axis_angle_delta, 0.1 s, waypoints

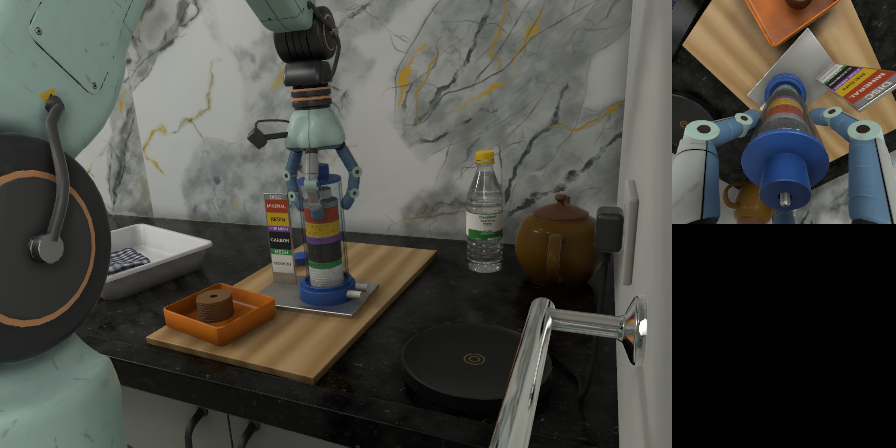R 523 -101 171, -1 -1 -100, 100 -1 0, 62, tips 0 -38 146, 35 20 146, -34 20 146. Base. Camera -265 -252 369, 95 16 -28, 14 -99 -7

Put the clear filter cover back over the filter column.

position: 0.0 0.0 0.2; rotation: 0.44 -0.27 -0.85 0.9; gripper: 4.9; thumb: 0.0 1.3 -0.3; index: -1.8 -0.8 -0.5; middle: 1.7 -1.0 -0.5
base: 0.0 0.0 0.0
